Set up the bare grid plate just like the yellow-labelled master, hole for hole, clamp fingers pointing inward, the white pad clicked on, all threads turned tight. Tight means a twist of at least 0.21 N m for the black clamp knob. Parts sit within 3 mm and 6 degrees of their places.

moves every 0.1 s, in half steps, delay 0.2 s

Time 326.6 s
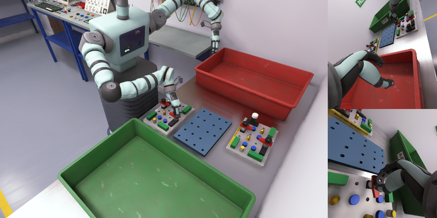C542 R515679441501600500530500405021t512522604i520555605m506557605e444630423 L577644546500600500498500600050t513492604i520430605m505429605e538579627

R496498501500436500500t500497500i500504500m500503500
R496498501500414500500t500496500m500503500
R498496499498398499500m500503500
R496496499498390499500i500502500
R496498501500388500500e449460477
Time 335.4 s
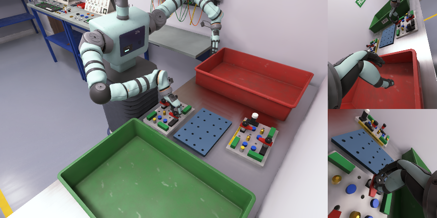C542 R514680441501600501561500421020t513523604i521555605m505555605e434628418 L577644546500600500498500600050t513492604i520430605m505429605e538579627

R497496501497534501500t501500500i500501500m499500500
R497496501499510502500t501499500m500501500
R497498501500488500500t501499500i500502500m500502500
R496498499500462500500t500498500i500502500m500502500
R496498499500436500500t500497500i500503500m500503500
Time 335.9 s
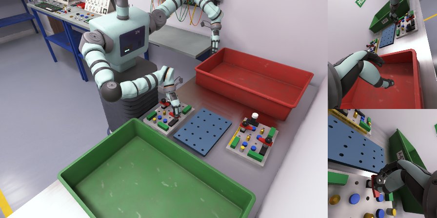C542 R514679441500600500532500405024t513521604i521557605m505557606e444629423 L577644546500600500498500600050t513492604i520430605m505429605e538579627

R496498499500414500500t500495500i500505500m500505500
R496498499500400500500t500497500e430476469
R498496499500392500500t500498500
R498496499500388500500i499501500
R496496499503390499500m501500499
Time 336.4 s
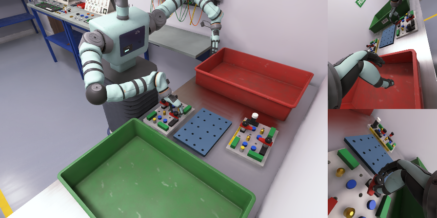C542 R514680441499600500587500450033t513517604i521562606m505562606e430627417 L576644546500600500498500600050t513492604i520430605m505429605e538579627

R497496497503396499500
R499496496503400499500
R501496496503398499500
R502494501503396499500
R499494502503396499500
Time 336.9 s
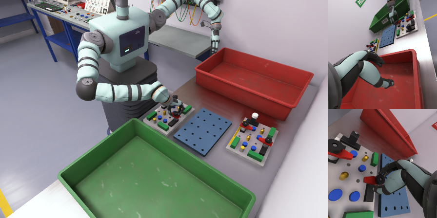C542 R514680440499600498589502546034t513517604i520563605m506562605e424619414 L576644546500600500498500600050t513492604i520430605m505429605e538579627

R499496502503402499500t500504500i500495500m500496500
R499496504502416501500t500505500
R499496504499436502500i500494500m500496500
R497496503500460500500t500504500i500494500m500496500
R497494503500478500500t500504500i500494500m500496500
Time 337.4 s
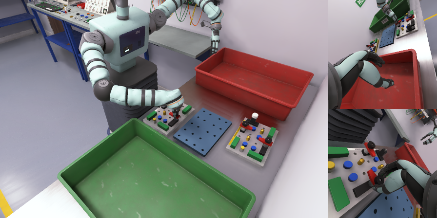C542 R514680441501600500522500598027t513520604i520559606m506559605e438624419 L577644546500600500498500600050t513492604i520430605m505429605e538579627

Rt500499500i500494500m500496501
Ri500499499m500496500
Rt500506498i500496498m500499499
Rt501515497i499494498m499497498
R496498499500504500500t501520495i499491498m499495498
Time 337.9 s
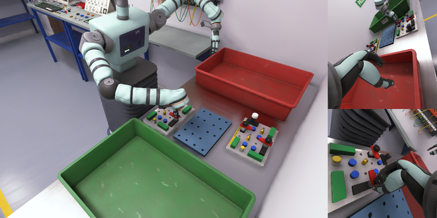C542 R514679441501600500507500600024t513519605i520555606m506555606e444624421 L576644546500600500498500600050t513492604i520430605m505429605e538579627

R498498499500516500500t501518495m499494497
R497498501500534500500i498490497m500493497
R497498501500558500500
R498498499500578500500e441490475
R499498497501596498500
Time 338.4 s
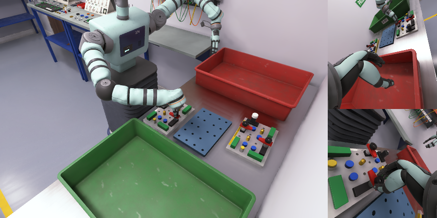C542 R514680441500600500526500597020t512522604i520554606m505555605e440624420 L576644546500600500498500600050t513492604i520430605m505429605e538579627

R499498497501604498500
R496498499501602498500
R496498499501596498500
R497498501501594498500e485514501
R498498499501596498500
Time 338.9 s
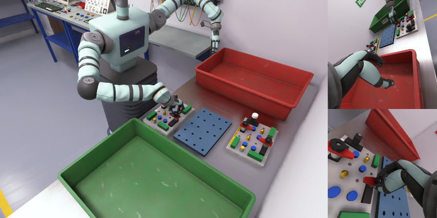C542 R514680441499600499592501539020t512523604i520554605m505556605e426618414 L576644546500600500498500600050t513492604i520430605m505429605e538579627

R499498497499600497500
R499498497498606499500t504516495
R499498496498608499500
R498496495498606499500
R497496497497594501500
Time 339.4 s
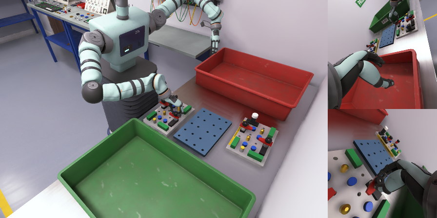C542 R514680441500600501586501448020t512522604i520554605m505556605e428624416 L576644546500600500498500600050t513492604i520430605m505429605e538579627

R496498499497576501500t502515496i499491498m500494498
R496498499497554501500t501507499i500496499m500497499
R496496499497532501500t500499500i500501500m500501500
R496498499497506501500
R498498499497484501500t500499500i499502500m500502500
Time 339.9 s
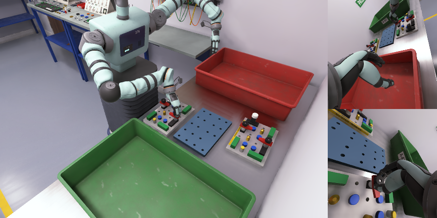C542 R514680441501600500531500405021t513521604i521554606m506555605e442629422 L577644546500600500498500600050t513492604i520430605m505429605e538579627

R496498499500458500500t500499500i499502500m500503500
R496498499500434500500t500497500i500504500m500504500
R497498501500412500500t500496500i500507500m500505501
R497498501500398500500t500497500e432476470
R497496501500390500500
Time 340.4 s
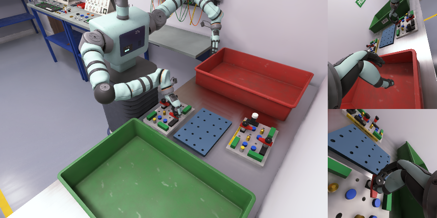C542 R514680441500600500562500422028t513518605i520558606m506559605e437629420 L576644546500600500498500600050t513492604i520430605m505429605e538579627

R497496501500388500500m500501500
R498496499503392499500
R498494499503396499500
R499494497501398498500
R499494497501398498500
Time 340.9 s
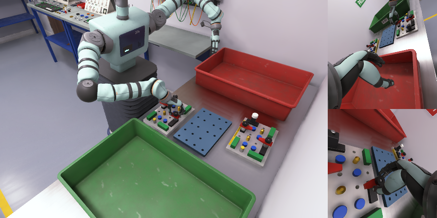C542 R514680441499600499599501512035t513516605i520563606m505562605e424621414 L576644546500600500498500600050t513492604i520430605m505429605e538579627

R500494500503396499500
R499494502504396499500
R499496504503402499500t500506500i500494500m500495500
R499496504500418500500
R497496501500438500500i500494500m500495500
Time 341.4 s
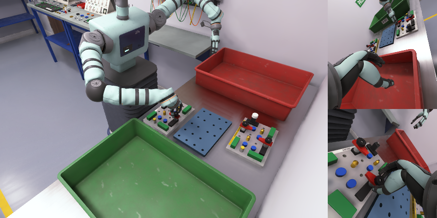C542 R514680441500600499547500588034t513516605i520563606m506562605e432622416 L576644546500600500498500600050t513492604i520430605m505429605e538579627

R498496499500460500500t500505500i500494500m500495500
R498496499500480500500t500499500i500494500m500495500
R496498499500492500500t500503499i500497499m500499499
Rt500509497i499495498m500497498
Rt501516495i499493497m500495497
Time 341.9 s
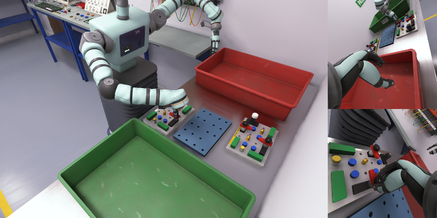C542 R514680441501600500508500600023t513520605i520556606m505556606e443624421 L577644546500600500498500600050t513492604i520430605m505429605e538579627

Rt501516495i499492497m500493497
Rt500508498i499495499m500496499
Rt500499500i500499500m500500501
Rt500498500i500501500m500501500
Rt500497500i500501500m500502500
Ri500502500
Rt500498500
R497496501t500497501i500503500m500503500
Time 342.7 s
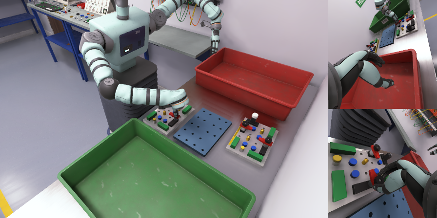C542 R514680441501600500507500600025t513520604i520558606m506558605e444624421 L577644546500600500498500600050t513492604i520430605m505429605e538579627

R497492501
R498488499499500497500t500498500i500504500m500503500
R498486499i500502500
R496482501500502500500
R493476502500506500500
R490476505500514500500
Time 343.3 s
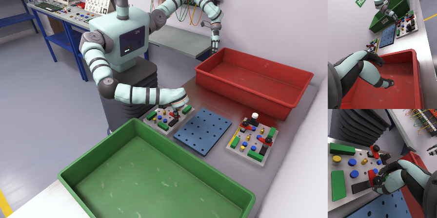C542 R514678441502600499507500600032t513517604i520562606m506562605e443623421 L577644546500600500498500600050t513492604i520430605m505429605e538579627

R486484510502526501500
R481492510502536501500t500502500i500498499m500499499
R477496511502542501500t500507499i499495499m500496499
R479500512500542500500t500502500i500498500m500499500
R481506510500536500500t500507499i499496500m500497500e466494488
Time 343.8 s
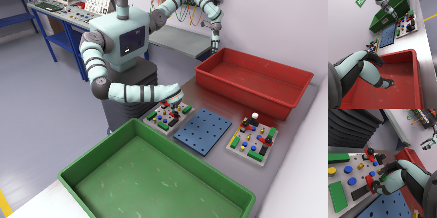C542 R512674443501600499526500597032t513517604i520562605m506562605e436621417 L577644546500600500498500600050t513492604i520430605m505429605e538579627

R486510510502526501500t500497501i500502501m500501501
R492512506503514499500i500502500
R495510502501506498500
R496506501500504500500
hold
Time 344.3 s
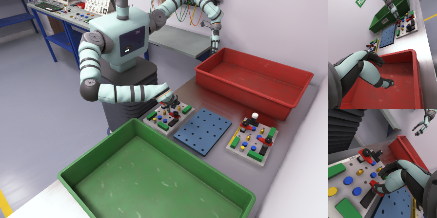C542 R508677445501600500552500585027t513520604i520560606m506560605e427621415 L576644546500600500498500600050t513492604i520430605m505429605e538579627

hold
R497508501500498500500
R497520501
R498522499
R498518499
